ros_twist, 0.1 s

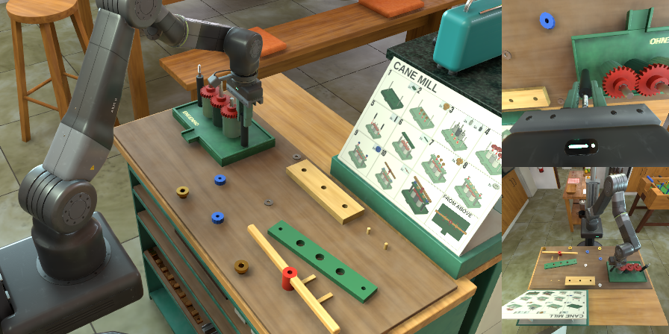R 612 145 126, 0 0 -100, 0 100 0, 22. Base. Camera -90 -961 1019, 43 65 -63, 84 -54 1

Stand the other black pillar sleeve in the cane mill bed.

twist: {linear: {x: -0.007, y: -0.002, z: -0.011}, angular: {x: 0.00, y: 0.00, z: 0.00}}
gripper: {position: 0.000}
cmd_vel: {linear: {x: 0.000, y: 0.000}, angular: {z: 0.00}}
